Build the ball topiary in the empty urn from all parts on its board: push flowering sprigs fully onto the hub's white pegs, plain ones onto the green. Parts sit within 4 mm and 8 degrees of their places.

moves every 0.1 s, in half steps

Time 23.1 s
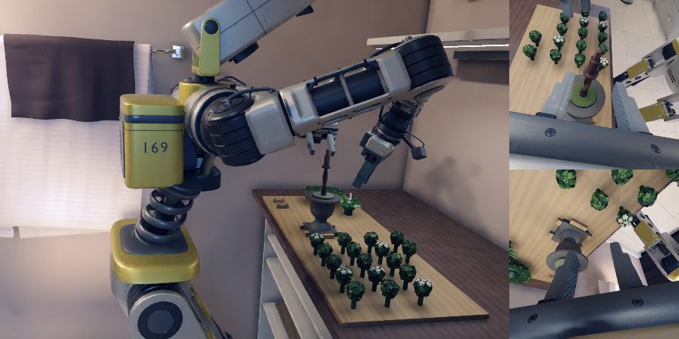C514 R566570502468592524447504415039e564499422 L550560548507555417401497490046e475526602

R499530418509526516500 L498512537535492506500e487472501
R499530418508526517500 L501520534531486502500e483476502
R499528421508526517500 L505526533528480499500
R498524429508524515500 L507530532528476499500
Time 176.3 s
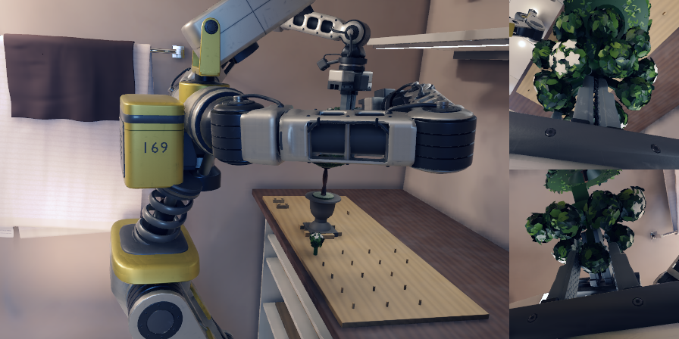C514 R563529516462525589408497462035e565522398 L559535526500600500580500559004e495470558

hold
R500504503
R498506504
R498506504
hold
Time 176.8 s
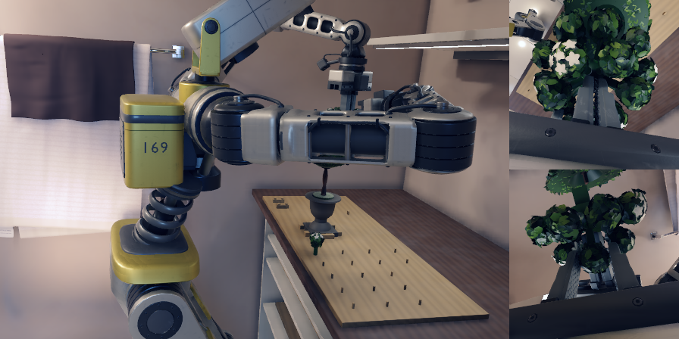C514 R563530517462525589408497462035e565522398 L559535526500600500580500559004e495470558

hold
hold
R500500500500500500510
R500500500500500500503
R500502500
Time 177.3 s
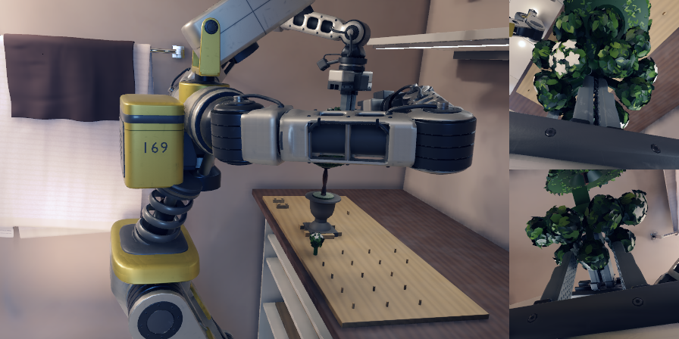C514 R563530517462525589408497462045e565522398 L559535526500600500580500559004e495470558

R501506499500500500497
R501506499
R501502499500500500497
R500500500
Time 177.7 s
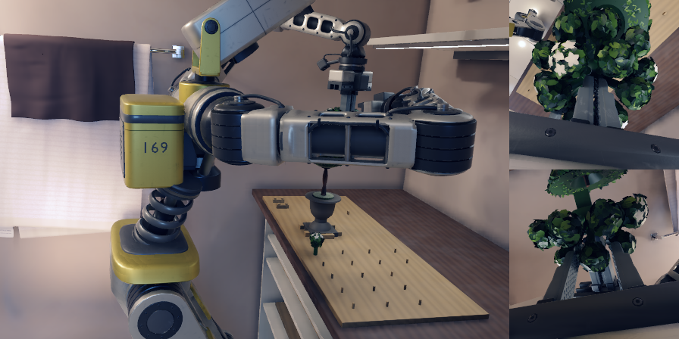C514 R563531517462525589408497462039e565523398 L559535526500600500580500559004e495470558

hold
hold
hold
hold
R500500500500500500497
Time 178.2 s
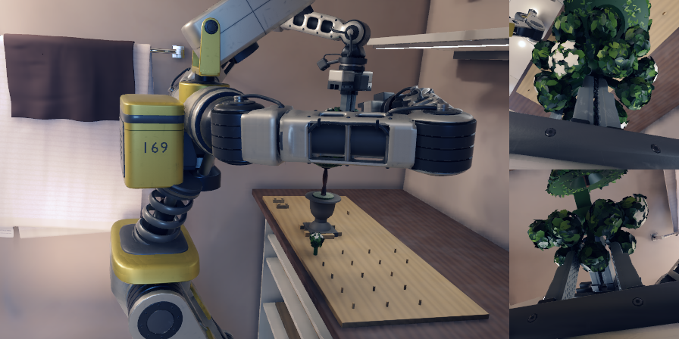C514 R563531517462525589408497462039e565523398 L559535526500600500580500559004e495470558

R500500500500500500496
hold
R500500500500500500497
hold
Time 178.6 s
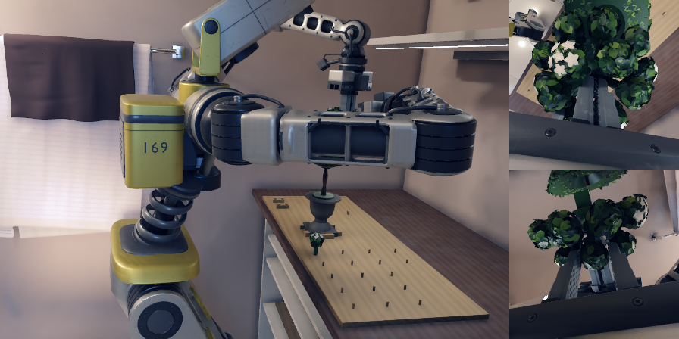C514 R563531517462525589408497462034e565523398 L559535526500600500580500559004e495470558

hold
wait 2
R499500501
hold
hold
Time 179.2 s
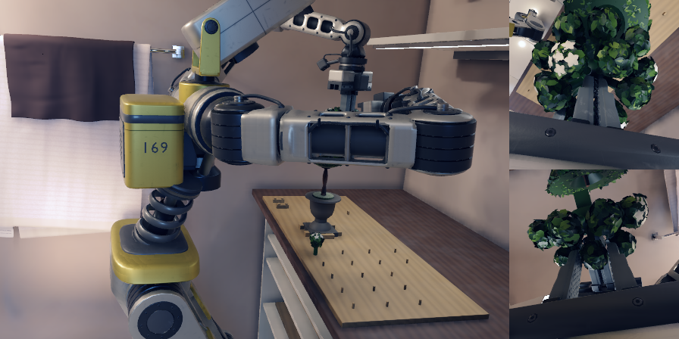C514 R563531517462525589408497462032e565523398 L559535526500600500580500559004e495470558

hold
R499502499500500500505 L500498500
hold
R500500500
hold
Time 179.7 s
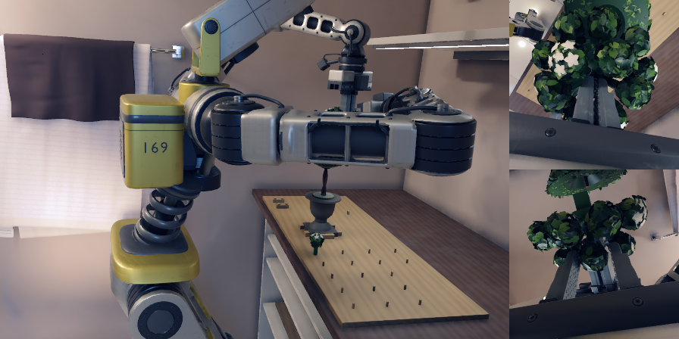C514 R563531517462525589408497462037e565523398 L559535526500600500581500559004e495470558

R505490488
R515476465
R520482442499500499500
R518506427490498495500
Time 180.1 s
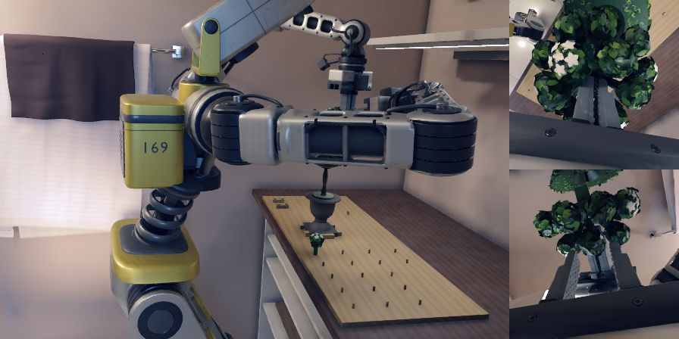C514 R565528510463526589407497462037e563522393 L559535526500600499580500559004e495470558

R508542431484496491500 L500500500500508500500
R494574446479496489500 L500500500500520500500
R484596464477496489500 L500500500500538500500
R474602477472496487500 L500500500501554499500
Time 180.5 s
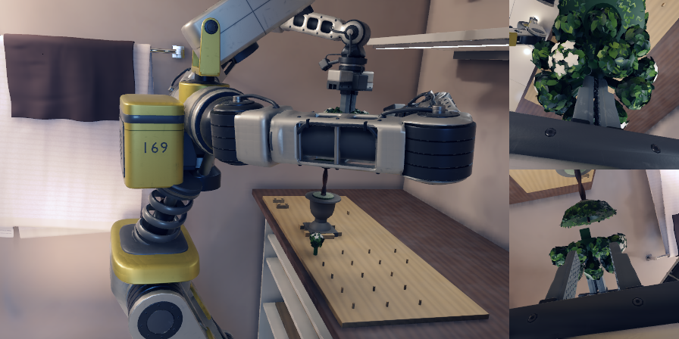C514 R565542497463541583408499460037e558523385 L559535526500600500589500546004e496471559

R468602488472496487500 L500498500501562499500
R460600498474496486500 L499498501500566500500
R457598506474496486500 L500500500500566500500
R456596510473496484500e519476536 L500500500500566500500
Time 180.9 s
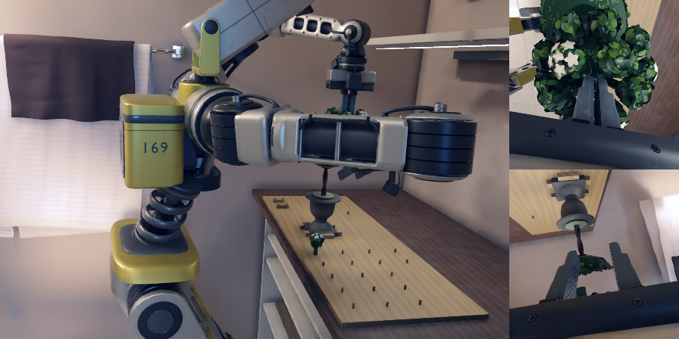C514 R556564497466561572410500457037e560522387 L559535526500600500600500499004e498475563

R456594510471496486500 L500500500500566500500
R457594509472496487500 L500500500500566500500
R460596509475498487500 L500500500500558500500
R463596509479498489500 L500500500500546500500
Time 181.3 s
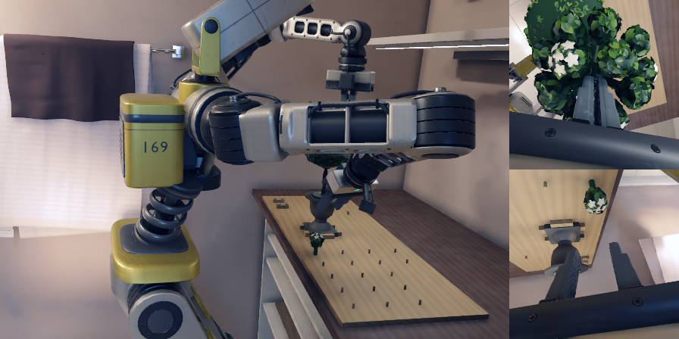C514 R547586499471577557411500455037e565517400 L559535526500600500588500452004e500478566

R473592508485498492500 L498498504500534500500
R487586509 L494498511500524500500
R493568507497500497500 L489498515499522501500
R492544500499500499500 L486498520499526501500
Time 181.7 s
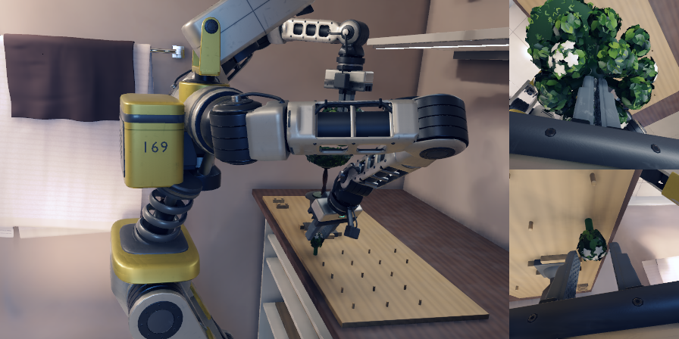C514 R543604501474582551411500454037e569520413 L558535528500600500575500434004e499480569

R493524495 L486498523499530501500
L486498523499532501500
R500502500 L485498525501530501500
L485500525501530501500
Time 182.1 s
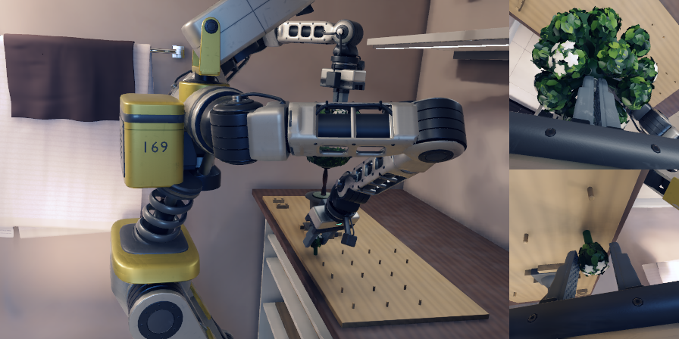C514 R542607500474582551411500454037e569521414 L555535533499600499558500418004e496482575

L485506525499528501500e485508519
L487516525499522501500
L489516518500514500500
L495508507500506500500
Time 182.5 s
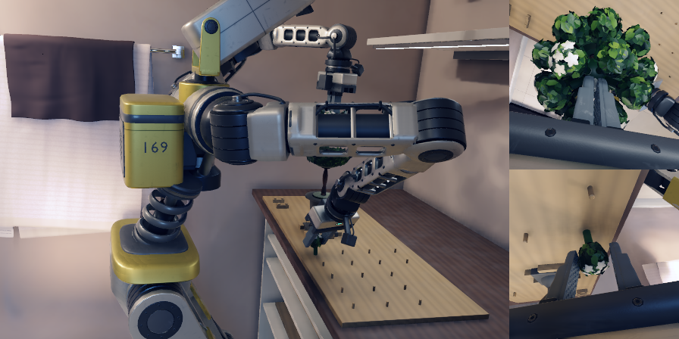C514 R542607501474582551411500454037e569521414 L552538538498600499543500410004e493484579

hold
hold
hold
L500502500
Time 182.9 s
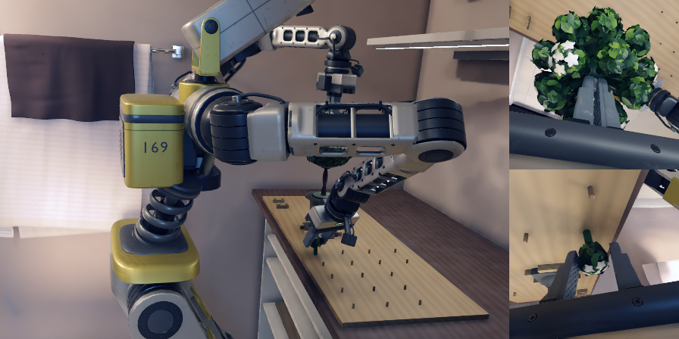C514 R542607500474582551411500454037e569521414 L552538538498600499543500410004e493485579

L500506500
L499510501
L499510501
L500510500
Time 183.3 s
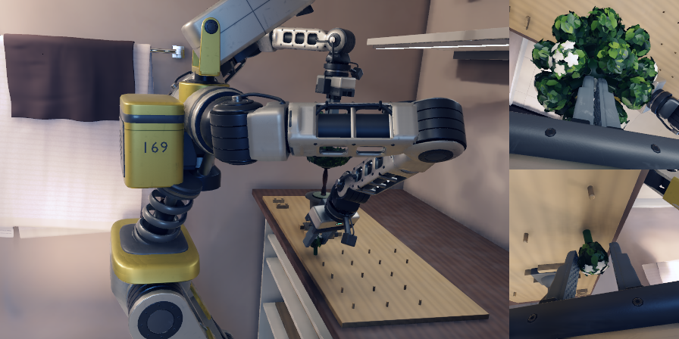C514 R542607500474582551411500454037e569521414 L552540538498600499543500410004e493485579

L501510499
L500508500
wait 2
L500498500
hold
